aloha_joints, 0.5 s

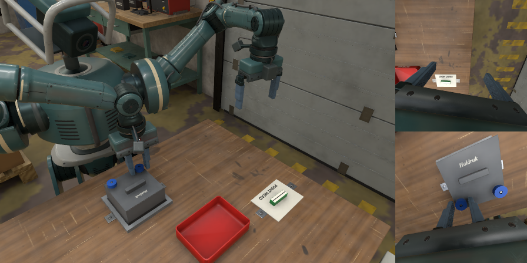R joints 135 -1 -108 104 -47 66 82, 299 77 79, 0 1 -100, 9 -100 -1, 33. L joints 9 127 6 101 129 -97 12, 332 430 209, 0 0 -100, 0 100 0, 110. Torso joints 264. Base. Camera 843 -44 586, -71 39 -59, 49 87 0
[0.164, 2.211, 0.098, 1.756, 2.250, -1.698, 0.209, 1.00, 2.356, -0.016, -1.890, 1.812, -0.814, 1.158, 1.439, 0.30, 0.264, 0.000, 0.000, 0.000]

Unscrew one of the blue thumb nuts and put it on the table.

[0.162, 2.212, 0.100, 1.754, 2.252, -1.699, 0.209, 1.00, 2.579, -0.110, -2.073, 1.811, -0.513, 1.005, 2.335, 0.17, 0.263, 0.000, 0.000, 0.000]
